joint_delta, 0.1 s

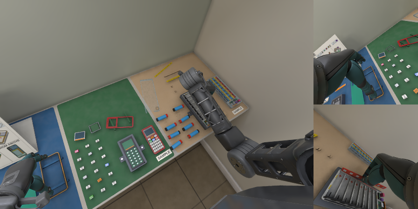R joints 0 8 0 105 -39 -114 80, 383 -408 881, -19 -10 -98, -12 -99 12, 0, tips 15 40 124, 16 52 126, 6 44 63, -10 43 56. L joints -31 46 9 142 26 -71 32, 368 312 980, 0 1 -100, -100 0 0, 96, tips 15 12 123, 21 -106 124, 4 -106 125, -13 -107 122. Torso joints 452. Base. Camera 184 50 1499, 39 -30 -87, -51 -86 7

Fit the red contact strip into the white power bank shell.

R501500499499499498498500t501509497i501491497m500500500r500500500 B500500500
